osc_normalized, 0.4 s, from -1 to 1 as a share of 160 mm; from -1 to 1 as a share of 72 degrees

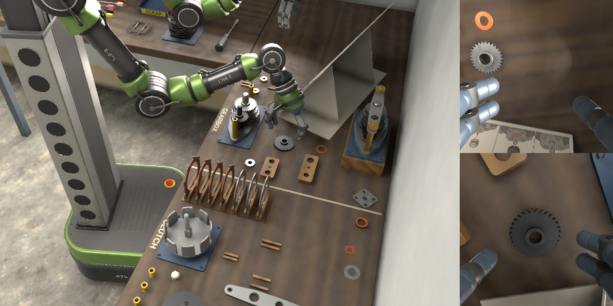R 614 -148 883, -2 1 -100, -81 58 2, 72, tips 0 -45 145, 12 44 146, -12 44 146. L 619 316 978, 0 0 -100, 42 91 0, 67, tips 0 43 145, 12 -42 147, -12 -42 147. Base. Camera 548 -1189 1863, -7 69 -72, 100 9 -1

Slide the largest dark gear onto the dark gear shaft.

[0.002, -0.004, -0.224, 0.000, 0.000, 0.000, -0.14, 0.000, 0.000, 0.000, 0.000, 0.000, 0.000, 0.000, 0.000, 0.000, 0.000, 0.000, 0.000, 0.000, 0.000, 0.000, -0.07, 0.000, 0.000, 0.000, 0.000, 0.000, 0.000, 0.000, 0.000, 0.000, 0.000, 0.000, 0.000]
